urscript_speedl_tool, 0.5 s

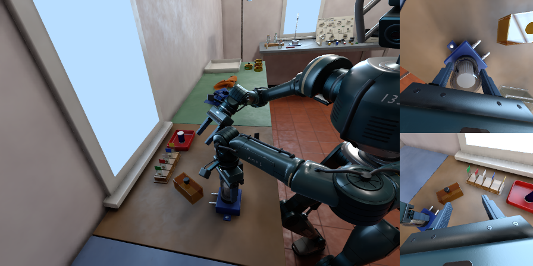R -30 441 651, -70 63 -32, -42 0 91, 70. L 41 533 457, 0 100 0, -36 0 93, 63. Base. Camera 603, -6 54 84, 99 10 0

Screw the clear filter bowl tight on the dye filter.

speedl(in_tool([0.000, 0.000, 0.000, 0.00, 0.00, 0.00]), a=5) # right
rq_move(93) # right
speedl(in_tool([0.001, 0.000, 0.000, 0.01, 0.01, -2.08]), a=5) # left
rq_move(110) # left
set_base([0.000, 0.000, 0.000])
